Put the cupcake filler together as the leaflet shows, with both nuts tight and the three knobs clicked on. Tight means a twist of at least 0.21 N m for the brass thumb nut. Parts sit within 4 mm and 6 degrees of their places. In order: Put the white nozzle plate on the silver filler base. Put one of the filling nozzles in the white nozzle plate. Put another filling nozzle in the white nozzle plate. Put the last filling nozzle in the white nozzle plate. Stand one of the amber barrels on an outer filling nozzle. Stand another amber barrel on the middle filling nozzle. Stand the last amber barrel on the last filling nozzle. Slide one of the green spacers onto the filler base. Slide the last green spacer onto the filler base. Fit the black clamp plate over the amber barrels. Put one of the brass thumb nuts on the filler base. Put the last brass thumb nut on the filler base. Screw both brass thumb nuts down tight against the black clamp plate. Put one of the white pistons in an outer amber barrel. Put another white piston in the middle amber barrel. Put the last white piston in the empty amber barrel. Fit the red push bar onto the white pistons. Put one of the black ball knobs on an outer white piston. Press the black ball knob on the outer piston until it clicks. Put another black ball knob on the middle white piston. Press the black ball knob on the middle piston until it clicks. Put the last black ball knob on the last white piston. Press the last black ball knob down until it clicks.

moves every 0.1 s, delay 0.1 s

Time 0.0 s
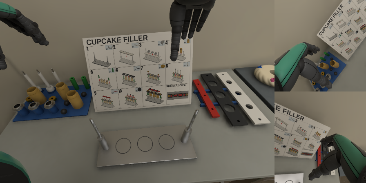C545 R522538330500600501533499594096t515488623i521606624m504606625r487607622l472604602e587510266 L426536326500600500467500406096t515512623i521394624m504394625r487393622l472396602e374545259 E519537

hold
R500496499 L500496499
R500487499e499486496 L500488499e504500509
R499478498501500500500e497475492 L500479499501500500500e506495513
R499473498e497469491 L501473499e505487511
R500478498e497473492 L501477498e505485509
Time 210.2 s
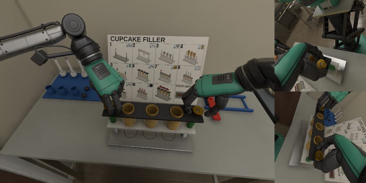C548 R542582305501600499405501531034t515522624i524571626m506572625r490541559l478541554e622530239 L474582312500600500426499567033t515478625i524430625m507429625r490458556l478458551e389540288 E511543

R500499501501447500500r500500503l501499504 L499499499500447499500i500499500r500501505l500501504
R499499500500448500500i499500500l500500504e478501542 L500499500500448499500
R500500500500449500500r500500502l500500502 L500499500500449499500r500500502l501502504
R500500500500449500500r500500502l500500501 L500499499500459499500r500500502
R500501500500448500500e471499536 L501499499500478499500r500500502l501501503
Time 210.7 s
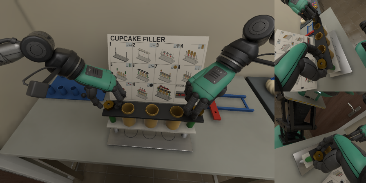C548 R542582305500600500419500441035t515522624i524572626m506572626r490541563l478539559e613530259 L473582313499600500402499479035t515478625i524428625m507428625r490460562l478460556e377535270 E511543

R500501501500457500500r500500502 Lr500500502
R501500501500477499500r500499501 Lr500500502
Rr500499501
Rl500500501
hold
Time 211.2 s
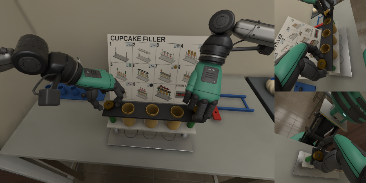C549 R542582305500600500465500406035t515522624i523572626m506572626r490540566l478539559e604530270 L473582313500600500408500460035t515478625i524428625m507428625r490460566l479461559e376535267 E511543

hold
L499500500
R499501501
hold
R500500501
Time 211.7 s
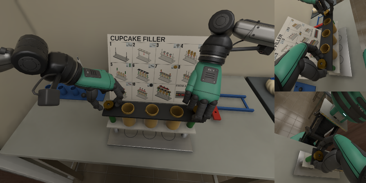C548 R542582305500600500464500407035t515522624i523572626m506572626r490540566l478539560e604530270 L473582313500600500408500460035t515478625i524428625m507428625r490460566l479461559e376535267 E511543

hold
hold
Rt500501501i500497500m500497500 L500500500t500497500i500501501m500502501
R500500499500502500500t500504501i500495500m500495500 L500500500500502500500t500495500i500504501m500505501
R500500499500507500500t500505500 L500500500500506500500m500505500
R500499500500514500500t500505499i500497499m500497499l501500499 L500500500500513500500t500496499i499503499m500502499
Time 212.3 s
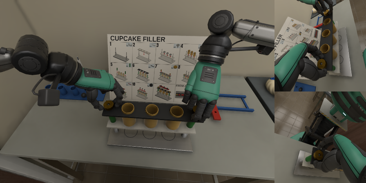C548 R542582306500600500463500407031t515523625i523569626m506569626r490540566l478539560e604530270 L473582313500600500408500461031t515476625i524430626m507430626r490460566l479461559e376535267 E511543

R500499500500530500500t500502500i500499500m500499500l501500500e517499482 L500500500500528500500t500498499i500502499m500501499
R501500499500546500500t500502500i500499500m500499500 L500500500501543500500t499498500e511503523
R501500499500555500500m500499500 L501500500501550500500t500497500i500503500m500502500
R501499499500557500500t501507498i500497499m500497499r500500499l500500499 L501499500500552500500t500492498i499505499m500505499r500500498l500499498
R500499499500557500500t502508498m500496498r500500497l500500497e525497454 L500500499500552500500t500487497i499507499m500507498r500500497
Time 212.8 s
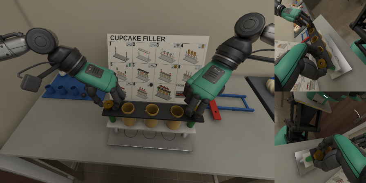C549 R542582305501600500416501446028t514525625i524568626m506568626r490540566l479539560e613530258 L473581312500600500402500517027t516474625i524432625m507432625r490460566l479461559e380536276 E511543

R500499500501553500500t502505499m500497499 L500500499500552500500t500489497i499505499m500505498l501500497
R499498500501534501500t502503499m500498499r500500497l500500497 L500499499500552500500t500491498i499504499r500500497l501500498
Rr500501497 L500500499500552500500t500493498i500502499m500503499r500500497l501500498e535504534
Rt501504499i499498500l500501498 L500500499501552500500t500495499m500502500l500500498
Rt501506499 L500499499501549501500i500501500m500501500r500499498l500500498
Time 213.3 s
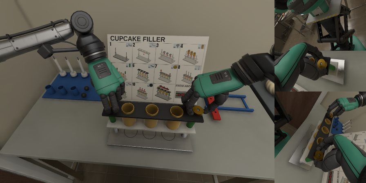C548 R542582305500600500401500514026t515526624i524567625m506567625r490540562l479539556e621530242 L474581312501600499457501590026t515474624i523434625m506433625r491460561l479460556e396540295 E511543

R500499499t501508498i499497499m500497499r500501498l500501498 L499499499501531501500t500493499m500502499l500499498
L499499499500512501500i499502500m500503499r499499498
Rt501507499r500501498l500501498 Lm500502499r499499498l500499499
Rt501507499 Lt500494498
Rt502509498i499496499m500496499r500501498 Lt500495499i500501500m500501500r500499500l500500501
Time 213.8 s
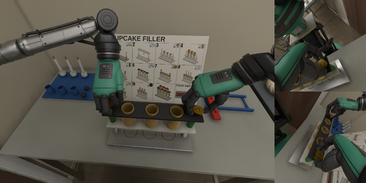C549 R542582305500600500401500513026t515526624i524567625m506567625r490542559l478541553e621530242 L474581312500600499503501600027t516475625i523433625m506433625r490459559l479459553e405541302 E511543

Rm500497499l500500499 Lt500496499i501500500r500500502
R500499499t502508498 Lt500494499i500501500l500501502
Lt500495499
R500498498t501507499 Lm500501499
Lt500496499
R500499499 Li500500499r500500501
Lt500495499
R500499499500499500500t501504499i500498500m500498500 L500499499501498500500t500497500m500501500
R500499499500495500500t500500499i500500501m500500501 L500499499501495500500t501500500i500500501m500500501r500500499
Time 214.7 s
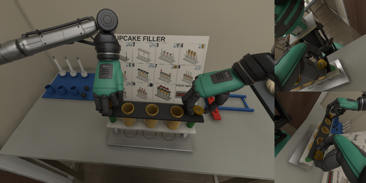C549 R542582305500600500401500513026t514526624i523567625m506567625r490543557l478541552e621530242 L474581312500600499502501600027t515475624i523433625m506433625r490459561l478460555e405541301 E511543

R500499499500484500500t500499500i500501500m500501500 L500500500500483500500t500501500i500499501m500499500
R500499499500469500500t500498500i500501499m500502499e490498525 L500500500500465500500t500502500i500498501m500498500e476497483
R499499500500458500500t500497500i500502499m500502499 L499500500500452500500t500502500i500497500m500497500
R499499500500454500500t500497500i500503500m500502499 L499500500500447499500t500503500i500497500m500497500
R499500500500453500500t500497500m500502500r500500501l500500501e477502538 L499500500500446499500t500502500i500496500r500500502l500500501
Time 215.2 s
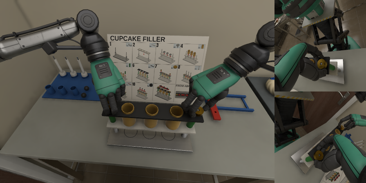C548 R542582305500600500406500465031t514524624i524570625m506570625r490543557l478541552e617530251 L474581312499600500450500586032t515477625i524430626m506430626r490459560l478460555e397540295 E511543

R500500500500453500500r500500503l500500503 L500500500500446499500t500501500i500498500r500501503l501501502
R500500500500463500500t501499500r499500504l500500503 L500500500500447499500m500499500r500502503l501501503
R500500500500482500500r500498505l501498505 L500499500500447499500r500501503
Rr500499503l501498503 L500499499500447500500l500500502
Rr500500502l500500502 L501499499500448500500r500500502
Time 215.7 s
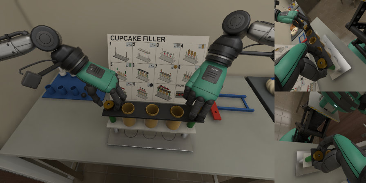C549 R542582305500600500441500419035t515522624i524571625m506571625r490541562l478540557e608531265 L473582313499600499400499507036t515479625i524428626m506428625r490460564l479461558e380537276 E511543

Rr500500502l500500502 L501499499500459499500l500500501
L501499500501478498500r500500501
hold
Rr500499501 L500500500
Rl501500501
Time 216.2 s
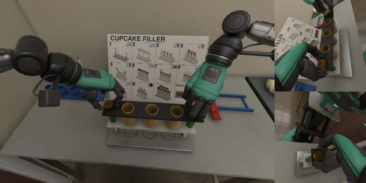C548 R542582305500600500441500419035t515522624i524571625m506571625r490541565l478539559e608531266 L473582313501600500409501459036t515479625i524428626m506428626r490460566l478461559e375535267 E511543

Rr500499501
hold
L500500499
L500500499499500501500
hold
L500500500500500500500
hold
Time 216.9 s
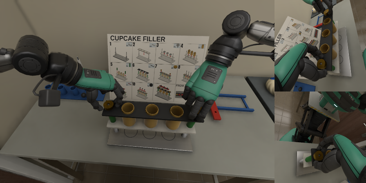C548 R542582305500600500441500419035t515522624i524571625m506571625r490540566l479539560e608531266 L473582312500600500408500460036t515479625i524428626m506428626r490460566l478461559e376535267 E511543

Rt500502500i500498500m500499500 Lt500497500i500504500m500503500
Rt500505500i500496500m500496500 Lt500496499i500503499m500502499
Ri500495500 Lt501485497i499509498m500507498r500499499l501500499
Rt500504500i500495500m500496500 Lt500497500i500503500m500503500r500500501l501500500
Rt500499500i500495500m500496500 Lt501490498i500505499m500504499r500500499
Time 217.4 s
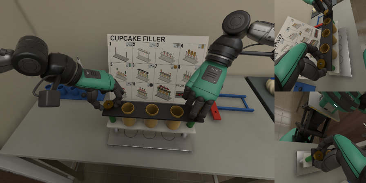C548 R542582305500600500441500419028t515525624i524567625m506568625r490540566l479539560e608531266 L473582312500600500408500460027t515474624i523433625m507432624r490460565l479461559e376535267 E511543

Ri500501500m500496500 Lt502477493i499511497m499510497r500500497l500499498
Rt501513497i499494498m500496498r500500499l500500499 Lt503471490i498514496m499512495l500500497
Rt503529491i498488496m500490496r500500497l500500497 Lt502476492i498511497m499510496r500500497l501500497
R501500500500502500500t503532488i498485495m499488494 Lt501479493i499512497m500510497r500500497l501499498
R500499499500517500500t503527490i498487496m499489495r500500497l501500497e509497489 L500499500500501500500t501482495i499509498m500508498l501499498
R500499499500535499500t503528490i498486496m500487495r500500497l501501498 L500499500500502500500t500486496i499508498m500506498r500500497l500500498
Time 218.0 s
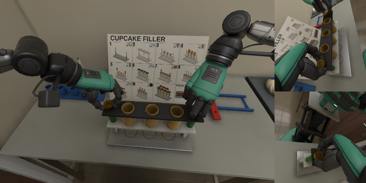C548 R542582305500600500440500420023t515527624i524565625m506566625r490540563l479539557e608531265 L473582312500600500408500460024t516473624i523434625m506433624r490460562l479461556e375535267 E511543

R500499499500545500500t504530489i498485495m500487495l501501498 L500499500500506500500t500489497i499506498m500504498l500500498
R500499500500546500500t504532488i498484495m500485494r500500497l500500498e522498464 L501499500500512500500t499492498i500505499m500503499r500499497l500500498
R500499500500531500500t506534486i497483494m499484493l500500498 L500500500501527500500t499494499i500504499m500502499l500499498
Rr500501497l500500498 L500500501501542500500e511503523
Rt508531488i497485495l500501498 L500500501500550500500r499499499l500499499
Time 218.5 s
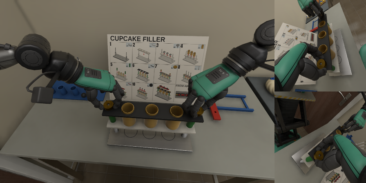C548 R542582305501600500404501474023t512528624i524564625m506567625r490540559l479540554e617530252 L473582312500600500402500480026t515474624i524434625m506433625r491459558l479460552e376536269 E511543

Rt508530489i498486495m500485494l500501498 L500500501500552500500
Rt508529489m500486494r499501499 L500500500500552500500
R500499500500501500500t507528490i498486496r499501499l500501499 L500500500501552500500e531507539
Ri497487496m499487495 L500500500501552501500
Rt507527490r500501499 L501500499500552501500
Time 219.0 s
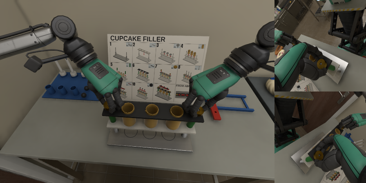C548 R542582305500600500403500475023t513527624i525564625m507566625r490541557l478541552e618530251 L474582312501600500425501567026t515474624i524434625m506433625r490458557l478459552e388539287 E511543

Rt507526491r500502499 L501500499500552501500e537502532
Ri498487496m500488495 L500500499500550500500
Rt506525491 L500499499500534501500
hold
Lt499491498m501501500r500499499
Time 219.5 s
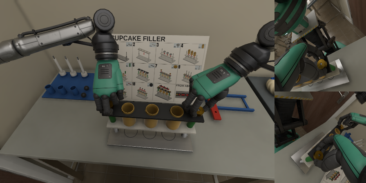C549 R542582305500600500403500475023t516527624i524565625m506566625r490543556l478542551e618530250 L474581312501600499500501600026t516475625i524434625m506433624r490458557l478459552e405541301 E511543

L500500499501500500500
hold
hold
R500500499500516500500 L500500499500497501500t499494499i499503500
R500500499500529500500t503526491 L500500499500490500500t500498500i500501500m500501500
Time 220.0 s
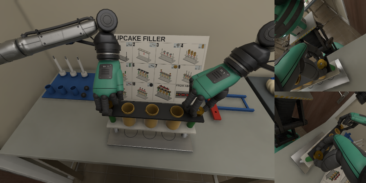C549 R542582305500600500403500476023t516527624i524565625m507566625r490543556l478542551e618530251 L474581312500600500502500600026t516475624i524434625m507433625r490458556l478459551e405541301 E511543

R500499499501522500500 L500500499500473500500t500501500i500499500m500499500
R500499499 L500500499500457500500t500501500e470496478
L499500500500449500500t501501500i500497500m500498500
L499500501500446500500t501502500i500497500m500497500
R500499500500501500500 L500500500500446500500t501503500i500497500
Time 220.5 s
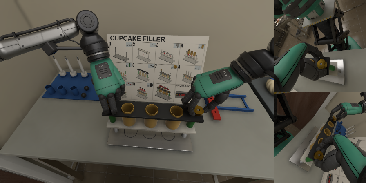C549 R542582305500600500400500503023t514527624i525565625m507566625r490543556l478542551e620530244 L474582312500600500450500587030t515477625i524432625m507432625r490458556l478459551e395540293 E511543

L500499500500446500500t500502500i500497500m500498500r500501502l500501502
Rt506526491 L500499500500447499500r500503503l500501504
L500499500501447499500t499500500r500501506l500501503
L500499499500448499500m499499501r500501504l501501505
L500499499500451499500
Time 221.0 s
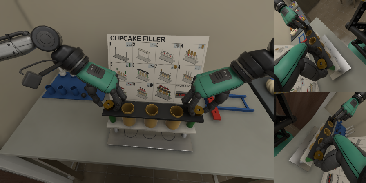C548 R542582305500600500400500503023t515527624i525565625m507566625r490543556l478542551e620530244 L473582312499600500400499507036t516479625i524428625m507429625r490460560l478460555e379537274 E511543

L500499499500468499500m500499500r500500502l501501504
L501499500500487499500r500500502l500500502
Lt500499500r500500502
L500500500r500500502
Lr500500502
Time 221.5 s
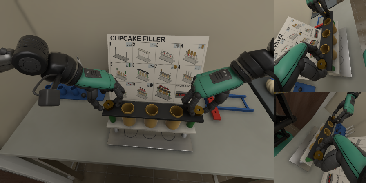C549 R542582305500600500400500503023t516527624i525565625m507566625r490543556l478542551e620530244 L474582313501600500408500460036t515479625i524428625m507428625r490460564l478461559e376535267 E511543

hold
Lt500498500i500501500m500501500
R500500499500511500500e504496490 Lt500495500i500505500m500505500
R500500499500526500500 L500500500500501501500
R500499499500525500500 L500499499501505500500t500497499i499501500m499500500
L500499499501510500500t500491498i499502499m499501499r500500498l500500499
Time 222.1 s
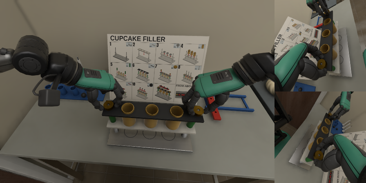C549 R542582305500600500402500521023t515527624i525565625m507566625r490543556l478542551e622529241 L473582312500600500408500460029t515476625i524432625m507432625r490460566l478461559e376535267 E511543

L500500500500523500500t501487497i499504499m500503499r500500497l501500497
L500500501500538501500t501485496i499506498m500505498r500500497e508501520
Rt508526491m499487495 L500500501500546500500t501482495i499507498m500507498r500500497l501499497
L501500500500549500500t500484495m500506498r500500497
L501499500500550500500t499483495i499508498m500507498r500500497l500500498
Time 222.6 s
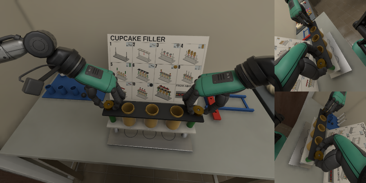C548 R542582305500600500405500530023t514527624i525565625m507567625r490543556l478542551e622529239 L473582312499600500400499509025t517472624i523433625m506432624r490460562l479460556e379536274 E511543

L501499500500550500500t499484495r500500497l500500498
L502499499500550500500l500500498
R500499500500501500500 L502499499500550500500t498485496i500507499r500499497l500499498
L501499499500536500500t497485496m500505499l500499498e525502524
L501499498499516501500t496486496i500506499m500504499
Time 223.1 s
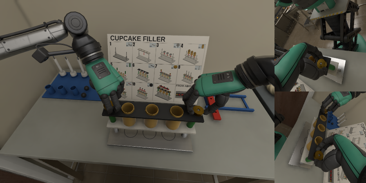C549 R542582305500600500405500530023t515527624i525565625m506566625r490543556l478542551e622529239 L474581312500600500445500584024t518472624i523433625m506433624r490460558l479460553e393540292 E511543

L500499498500504501500t495488497i499505499m500503499r500499499l500499499
Lt495490497i499503499m501502499l500499499
Lt495492498i500502499m501501499
R500500499500512500500 L501499499500498500500t498496499i500501500m500501500
R500500499500526500500 L501499499500494500500t501500500i501500500m499501500r500501500l500501501
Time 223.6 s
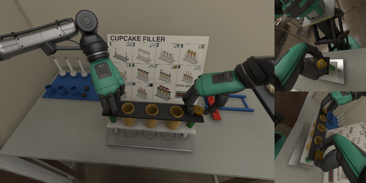C548 R542582305500600500405500530023t515527624i525565625m506566625r490543556l478542551e622529239 L474581312500600500458500591025t518473624i523433625m506433625r490459556l478458551e396540295 E511543

R500500499500525500500 L501500499500480500500t500501500i500499500m499500500
Rt508526491i497486495 L500500499500463500500t500501500i500498500m500499500
L499500500500452500500t500501500i500497500m500497500
L499500500500449500500t501502500i500497500m500496500
L499500500500449499500m500498500r500500501
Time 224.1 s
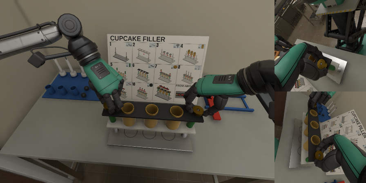C548 R542582305499600500416500555023t514527624i525564625m506566625r490543556l478542551e623529235 L474582312499600500421499562030t518476625i524431625m506431625r490460557l478459552e387539286 E511543

Rt510527490 L500499500500449499500t499502500i500498500m500499500r500500503l500500502
L500499499500449499500t498501500m501499500r500501504l500500503
L500500499500450499500r500500506l501501503
L500499499500464499500t498500499l501503504
L501499500500484499500t498500499r500500502l501502503
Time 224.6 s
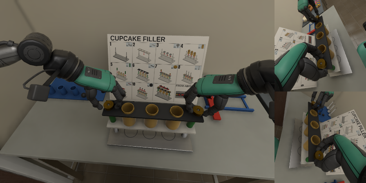C548 R542582305500600500416500555023t514527624i525565625m506566625r490543556l478542551e623529235 L473582312500600500404500474035t517478625i524428625m506428625r491460561l478459555e376535268 E511543

Lt499500500r500500502l501501503
L500500500
Lr499500502l500499502
Lt500495500i500504500m500504500
hold
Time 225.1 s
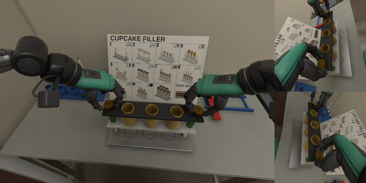C548 R542582305500600500416500555023t515527624i525565625m506566625r490543556l478542551e623529235 L473582312500600500408501460035t515478624i524428625m506428625r490460565l479461559e375535267 E511543

Lt500495500i500504500m500504500
Rt510528490i497485495m499487495 Lt500501500i500504500m500504500
Li500504500m500499500
Lt500496499i499501500m500501500
Lt501481495i499507498m500508497r500499498l500500498
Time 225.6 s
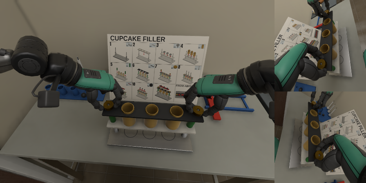C548 R542582305500600500416500555023t515527624i524565625m506566625r490543556l478542551e623529235 L473582312500600500408501460029t515476624i524434626m506432625r490460566l479461560e375535267 E511543

Lt503470490i498513496m499513495r500500497
Lt502472491l501500497
R500499500500502500500 Li498514496m499513495r500500497
R501500500500512499500 L500500501500513500500r500500497l501499498
R501500500500527499500 L500500501500532501500l501499498
R500500500500526500500 L500501501500544501500t501473490i498514495r500500497l500500498e510503524
